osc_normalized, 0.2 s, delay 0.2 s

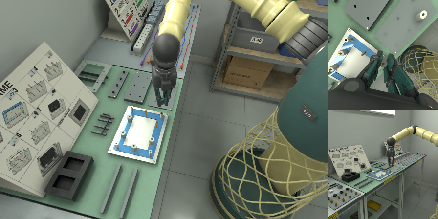R 624 -272 957, 0 -1 -100, -99 16 0, 14. Base. Camera 843 234 1568, -26 -57 -77, -94 34 6

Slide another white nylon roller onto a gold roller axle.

[0.091, 0.141, 0.000, -0.007, 0.006, 0.202, 0.83, 0.000, 0.000, 0.000]
